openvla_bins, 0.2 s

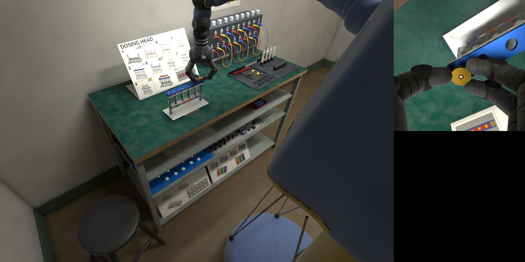R 20 -259 1055, 1 73 69, -100 5 -4, 16, tips 0 -21 158, 15 17 160, -15 18 160. Base. Camera 1474, -1 -73 -68

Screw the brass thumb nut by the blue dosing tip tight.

128 128 128 128 178 175 2 128 128 128 128 128 128 128 128 128 128 128 128
